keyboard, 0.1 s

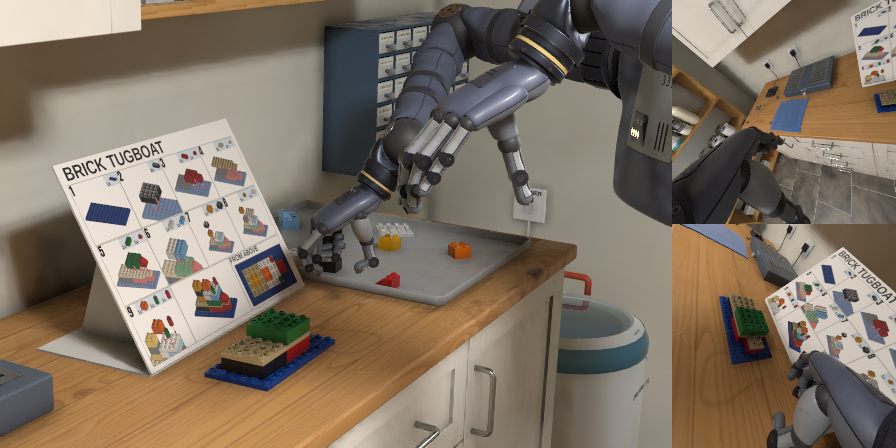R 14 520 1585, 0 100 0, -96 0 -28, 30, tips 16 16 107, 16 78 107, 6 43 75, -10 40 66, -21 39 59. L 132 261 1056, 0 100 0, 98 0 20, 96, tips 15 12 123, 21 -106 124, 4 -106 125, -13 -107 122, -28 -104 102. Camera 589, 1 27 96, 100 -2 0

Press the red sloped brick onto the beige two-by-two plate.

R> d10 f1 w18 q6
